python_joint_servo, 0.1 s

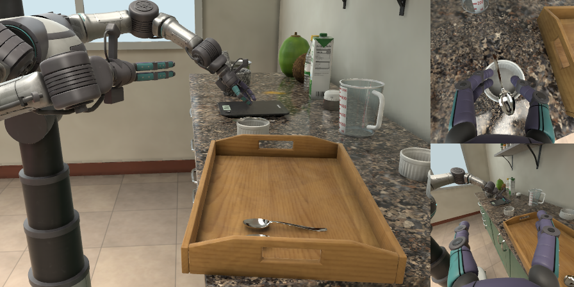R joints 138 110 56 107 -23 -65 18, 280 -287 267, 44 89 -7, 90 -44 2, 83, tips 0 -50 96, 8 49 97, -8 49 97. L joints 101 30 57 77 75 28 -46, 520 129 104, 65 -24 -72, -34 -94 0, 22, tips 0 17 96, 8 -16 97, -8 -16 97. Torso joints 408. Camera 348 -990 387, 7 94 -34, 100 -7 -1
right.servo_j([2.412, 1.920, 0.975, 1.872, -0.400, -1.143, 0.320])
right.gripper.move(0.083)
right.move_thumb(0.000, -0.050, 0.096)
right.move_index(0.008, 0.049, 0.097)
right.move_middle(-0.008, 0.049, 0.097)
left.servo_j([1.771, 0.525, 0.998, 1.350, 1.311, 0.493, -0.796])
left.gripper.move(0.022)
left.move_thumb(0.000, 0.017, 0.096)
left.move_index(0.008, -0.016, 0.097)
left.move_middle(-0.008, -0.016, 0.097)
torso.move(0.408)

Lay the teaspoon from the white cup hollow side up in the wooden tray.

left.servo_j([1.730, 0.505, 0.992, 1.307, 1.296, 0.462, -0.793])
